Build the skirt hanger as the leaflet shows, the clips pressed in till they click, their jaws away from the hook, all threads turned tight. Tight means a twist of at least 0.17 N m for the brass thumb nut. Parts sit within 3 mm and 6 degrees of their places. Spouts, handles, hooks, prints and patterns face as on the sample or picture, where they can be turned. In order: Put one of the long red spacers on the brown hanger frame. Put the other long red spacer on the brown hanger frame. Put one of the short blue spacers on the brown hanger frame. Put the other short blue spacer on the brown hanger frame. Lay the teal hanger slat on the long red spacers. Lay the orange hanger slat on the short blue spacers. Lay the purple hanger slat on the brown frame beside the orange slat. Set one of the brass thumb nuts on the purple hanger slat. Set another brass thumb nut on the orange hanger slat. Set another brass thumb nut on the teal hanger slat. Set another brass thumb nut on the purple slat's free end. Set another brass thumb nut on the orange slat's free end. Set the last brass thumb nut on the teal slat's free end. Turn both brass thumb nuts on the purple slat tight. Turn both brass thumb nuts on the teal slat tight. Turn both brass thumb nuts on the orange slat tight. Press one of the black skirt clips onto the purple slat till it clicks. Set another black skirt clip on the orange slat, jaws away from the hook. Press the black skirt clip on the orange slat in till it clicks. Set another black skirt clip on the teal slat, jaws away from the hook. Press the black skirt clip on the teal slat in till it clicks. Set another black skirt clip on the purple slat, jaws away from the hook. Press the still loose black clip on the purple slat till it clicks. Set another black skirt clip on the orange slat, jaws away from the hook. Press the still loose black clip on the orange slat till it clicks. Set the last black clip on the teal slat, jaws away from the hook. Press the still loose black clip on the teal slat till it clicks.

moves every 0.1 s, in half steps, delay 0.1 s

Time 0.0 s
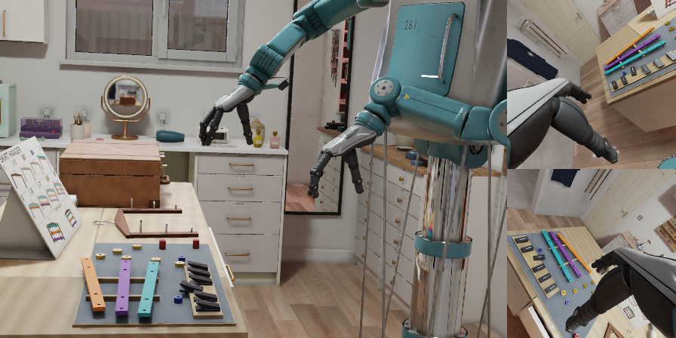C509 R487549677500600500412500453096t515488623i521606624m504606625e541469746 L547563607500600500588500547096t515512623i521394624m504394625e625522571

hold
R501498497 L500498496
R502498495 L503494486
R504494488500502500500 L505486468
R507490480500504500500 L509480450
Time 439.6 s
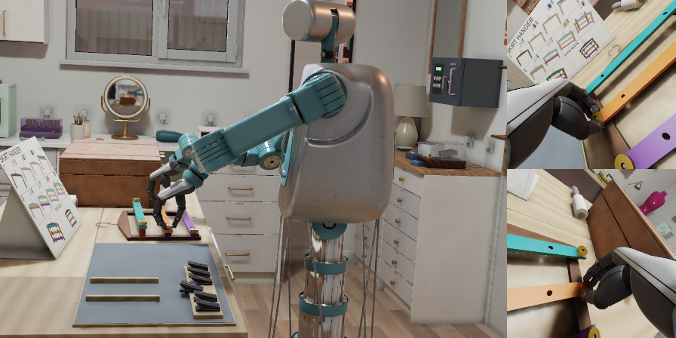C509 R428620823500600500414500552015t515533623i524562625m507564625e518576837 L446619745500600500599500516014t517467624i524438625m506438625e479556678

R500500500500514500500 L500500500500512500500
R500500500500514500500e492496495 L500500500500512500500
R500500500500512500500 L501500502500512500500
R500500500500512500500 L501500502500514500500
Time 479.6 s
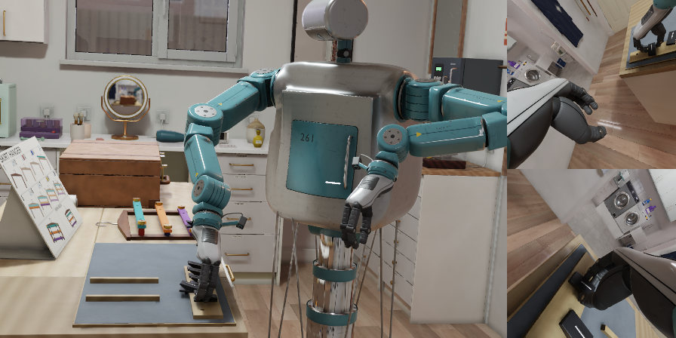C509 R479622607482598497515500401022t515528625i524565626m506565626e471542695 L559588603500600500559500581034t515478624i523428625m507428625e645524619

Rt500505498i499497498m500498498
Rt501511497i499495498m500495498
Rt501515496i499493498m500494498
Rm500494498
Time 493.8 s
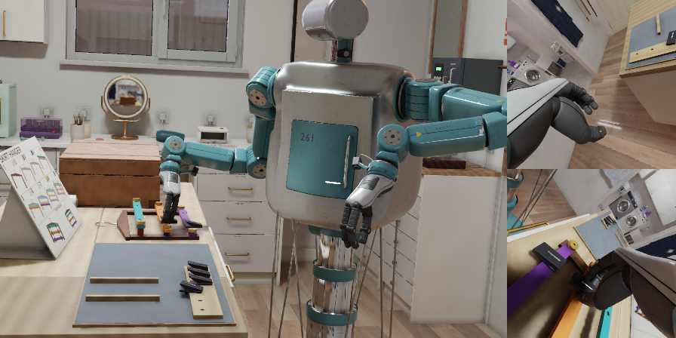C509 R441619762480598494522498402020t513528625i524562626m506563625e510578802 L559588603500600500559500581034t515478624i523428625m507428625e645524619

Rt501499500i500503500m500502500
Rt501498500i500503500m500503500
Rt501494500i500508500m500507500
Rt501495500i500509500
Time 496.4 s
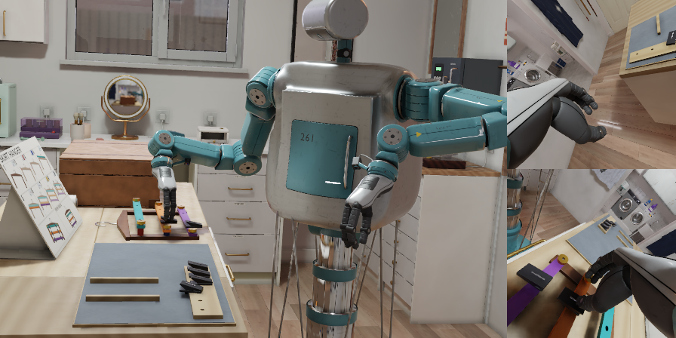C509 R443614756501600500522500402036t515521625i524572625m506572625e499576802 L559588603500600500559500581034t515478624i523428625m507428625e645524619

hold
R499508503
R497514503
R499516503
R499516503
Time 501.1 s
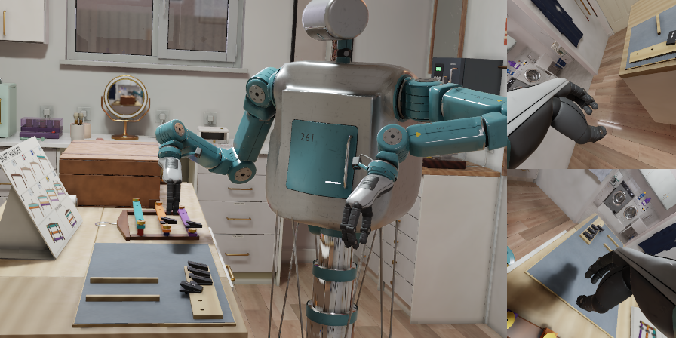C509 R449603723496600500512501401035t515522624i524572625m506572625e493582791 L559588603500600500559500581034t515478624i523428625m507428625e645524619

R524502388498510505500e483526425
R524500386500510504500e484524418
R524502388500508504500e488520412
R522502389498508505500e494518410
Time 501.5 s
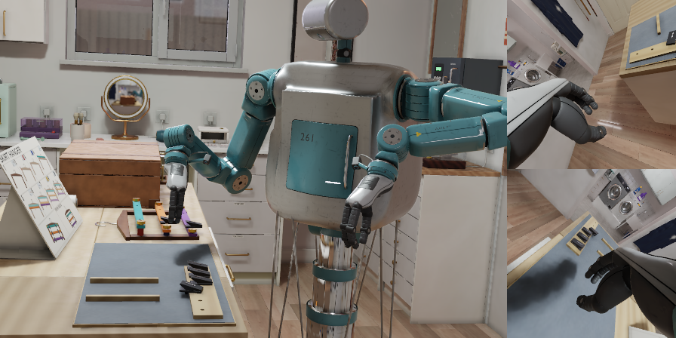C509 R454604700492600501505501400035t515522624i524572625m506572625e488587776 L559588603500600500559500581034t515478624i523428625m507428625e645524619

R524502388498510505500e500514408
R524502388500510504500e503508405
R524502388500508504500e502500408
R524502386498508505500e483490421
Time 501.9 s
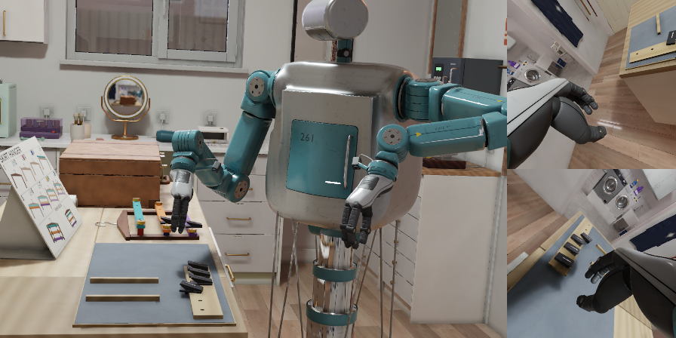C509 R459604676489599501499501400035t515522624i524572625m506572625e488590756 L559588603500600500559500581034t515478624i523428625m507428625e645524619

R524502388498508505500e467480429
R522502389498508505500e466474427
R522502389500510504500e467468423
R524502388499510503500e463460420
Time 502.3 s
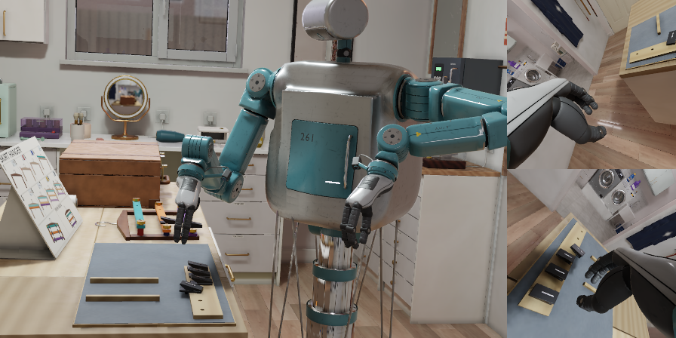C509 R464604653485599502493501400035t515522624i524572625m506572625e483586739 L559588603500600500559500581034t515478624i523428625m507428625e645524619

R523504391497508503500e466452421
R520504405497508503500e475452428
R515506422499506503500e485456437
R511518445498504501500e498472456
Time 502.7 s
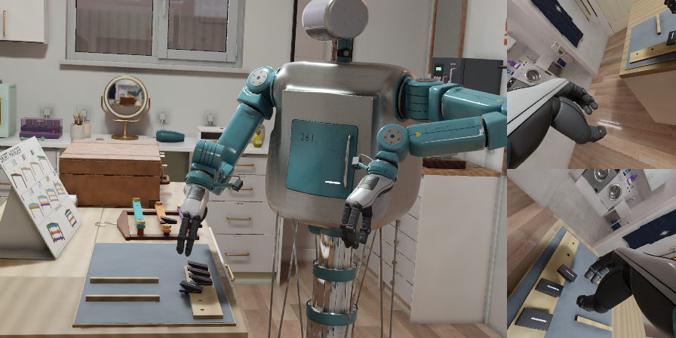C509 R469605630482598502486500401035t515522624i524572625m506572625e477577722 L559588603500600500559500581034t515478624i523428625m507428625e645524619

R506530464498502501500
R503532484
R502526495
R500516500
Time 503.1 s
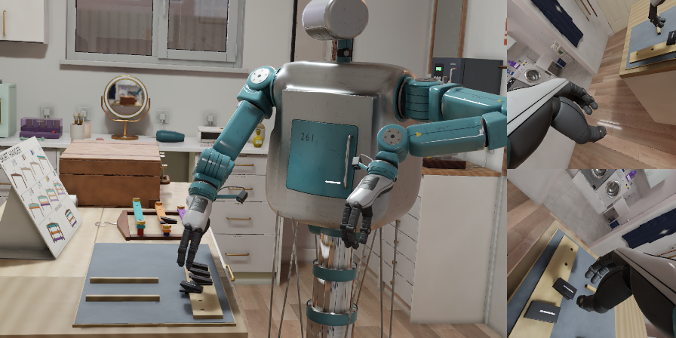C509 R470609622481598503484499401035t515522624i524572625m506572625e477573716 L559588603500600500559500581034t515478624i523428625m507428625e645524619

hold
hold
hold
R501508502
R500516500500498500500
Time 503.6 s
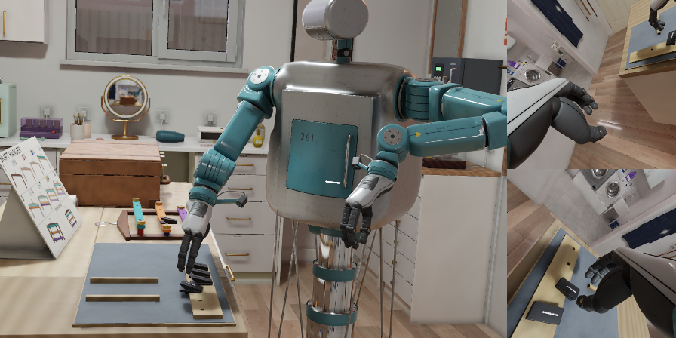C509 R470611622481598502484499401035t515522624i524572625m506572625e478574716 L559588603500600500559500581034t515478624i523428625m507428625e645524619

R500528500500496500500
R500536500500494500500
R502536499
R500530500500498500500
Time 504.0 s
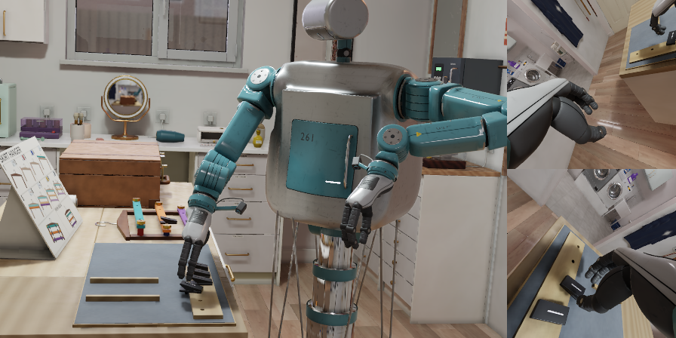C509 R470617622481598502487499401035t515522624i524572625m506572625e478575717 L559588603500600500559500581034t515478624i523428625m507428625e645524619

R500524500
R500520500
hold
hold
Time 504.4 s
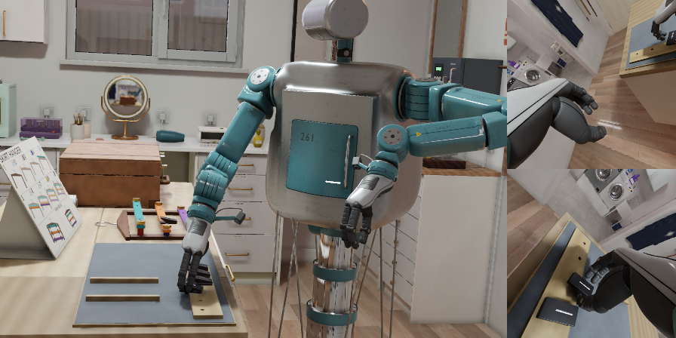C509 R470622622481598502488499401035t515522624i524572625m506572625e480575717 L559588603500600500559500581034t515478624i523428625m507428625e645524619

hold
R500500500
Rt500503500i500497500m500497500
Rt500508500i500495500m500495500
Rt500505500i500495500m500495500
Rt500504500i500495500m500495500
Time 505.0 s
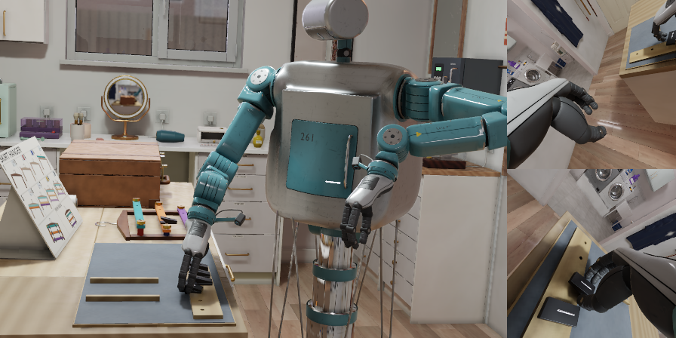C509 R470622622481598502488499401032t515523624i524570625m506570625e480576717 L559588603500600500559500581034t515478624i523428625m507428625e645524619

Rt500504500i500495500m500495500
Ri500495500m500496500
Rt500501500i500499500m500499500
Rt501507498i499497499m500497498
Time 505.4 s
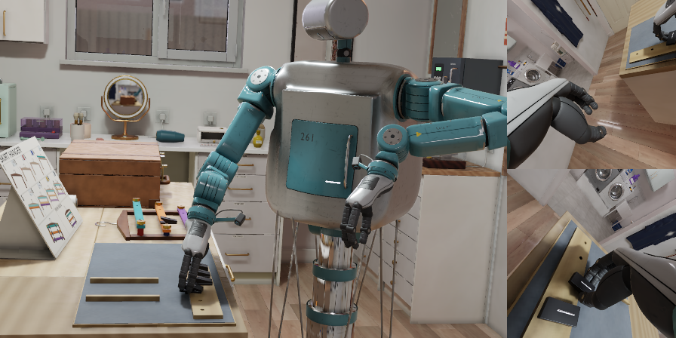C509 R470622622481598502488499401022t515528625i524565626m506565626e480576717 L559588603500600500559500581034t515478624i523428625m507428625e645524619

Rt501512496i499495498m500495497
Rt501514496i499494498m500494497
Rt501514496i499493498m499493498
R500496500
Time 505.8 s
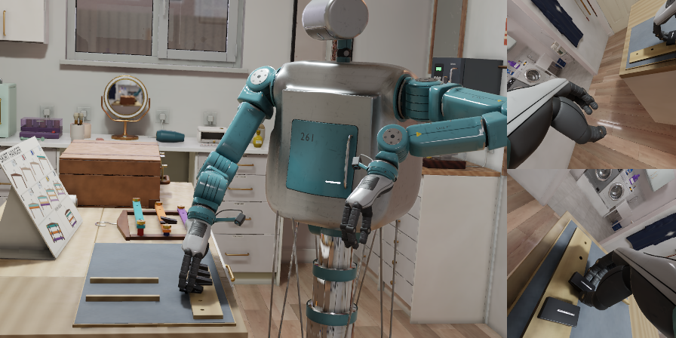C509 R470622622481598502488499401019t515530624i523564625m507564625e480576717 L559588603500600500559500581034t515478624i523428625m507428625e645524619

R500488500
R500478500
R500470500
R500466500
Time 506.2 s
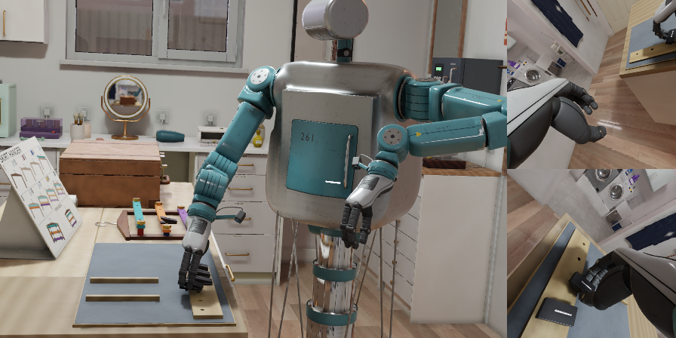C509 R470621622481598502488499401019t515530624i523564625m506564625e479575717 L559588603500600500559500581034t515478624i523428625m507428625e645524619

R500466500
R500474500
R500484500
R500492500
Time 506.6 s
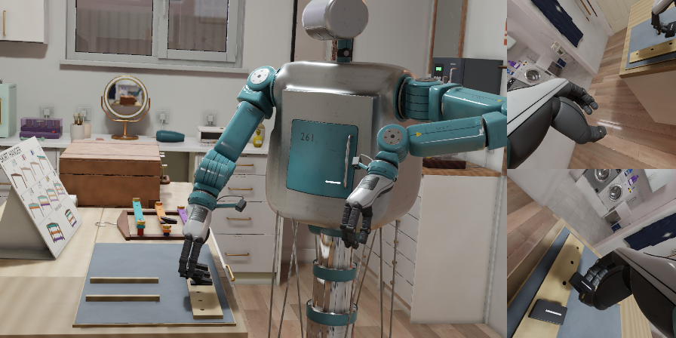C509 R470614622481598502488499401019t515529624i523564625m506564625e478574717 L559588603500600500559500581034t515478624i523428625m507428625e645524619

hold
hold
R500492500t501517495i499491498m500492497
R500478500t502526491i499487496m500488495
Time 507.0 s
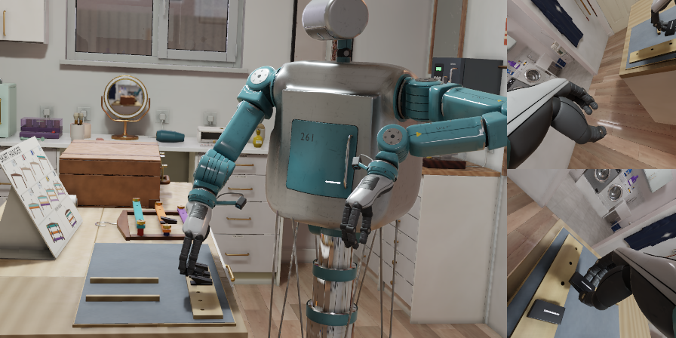C509 R470613622481598502488499401019t515530624i523564625m506564625e478574717 L559588603500600500559500581034t515478624i523428625m507428625e645524619

R500458500t502527490i498486495m500487494
R500440500i498486495
R499422503t502525491i498487496m499487495e478476487
R496414506t503524491i499488496m499488495e459464488
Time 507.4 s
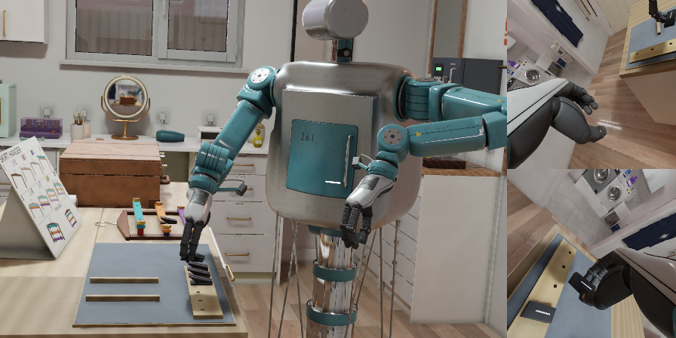C509 R470603622481598502488499401018t515530624i523563625m507563625e476572716 L559588603500600500559500581034t515478624i523428625m507428625e645524619

R488424519501498497500t502522492i499489496e456468502
R479444536500496496500t502521493i499490497m500490496e460484519
R467468559500496494500t502519494
R457486578502494493500i498491497
